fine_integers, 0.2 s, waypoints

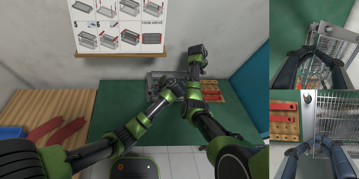R 684 -424 967, 0 0 -100, -14 99 0, 0, tips 0 -7 145, 12 8 146, -12 6 146. L 563 -177 966, 26 4 -97, 95 16 26, 0, tips 0 8 144, 12 -5 146, -12 -9 146. Base. Head 0 55. Camera 108 -3 1626, 57 0 -82, 0 -100 0
68359,-42353,96682,-2191,31327,35,0,0,-736,14456,1152,831,14618,-1151,550,14582,56347,-17672,96619,19078,22600,3005,0,0,779,14437,1151,-545,14603,-1151,-945,14622,0,0,0,-13,9586

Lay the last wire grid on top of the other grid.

68281,-42353,96251,-2237,31321,19,0,0,1339,13283,1152,-1159,13622,-1151,-755,13974,56360,-17674,96128,19032,22587,3039,0,0,-1200,13259,1151,1073,13714,-1151,790,13795,-8,-6,3,-11,9581
